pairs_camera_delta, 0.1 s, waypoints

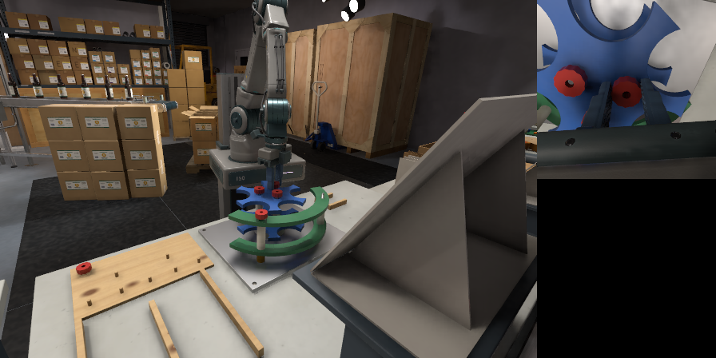R 19 15 850, -2 93 36, 61 -27 74, 31. Base. Camera 470, 2 -93 -36

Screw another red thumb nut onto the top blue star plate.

position x=+1 y=-1 z=+0 rotation rx=+0.1 ry=-7.7 rz=-3.0 grip=+11 | base forward=+0 left=+0 turn_left=+0.0
